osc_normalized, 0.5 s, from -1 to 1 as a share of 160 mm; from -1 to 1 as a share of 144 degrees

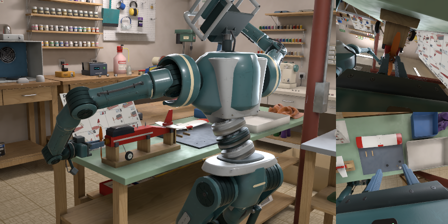R 484 -413 460, 34 -8 -94, 25 -95 17, 56. L 373 355 105, 18 -98 0, 98 18 0, 17. Base. Camera -919 940 517, 80 -57 -19, -58 -81 2

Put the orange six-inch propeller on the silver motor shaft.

[0.000, 0.000, 0.000, 0.000, 0.000, 0.000, -0.02, 0.008, -0.056, 0.000, 0.000, 0.000, 0.000, 1.00, 0.000, 0.000, 0.000]
